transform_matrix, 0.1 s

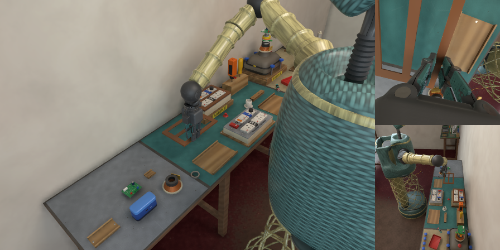R 575 -220 128, 1 -1 -100, -96 29 -1, 17. Camera 124 647 933, 38 -70 -61, -89 -44 -6
matrix: -0.285 -0.958 0.009 0.575 -0.958 0.285 -0.011 -0.220 0.008 -0.012 -1.000 0.128; gripper: 0.017

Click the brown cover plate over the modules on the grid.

matrix: -0.286 -0.958 0.003 0.542 -0.958 0.286 -0.015 -0.255 0.013 -0.007 -1.000 0.145; gripper: 0.008
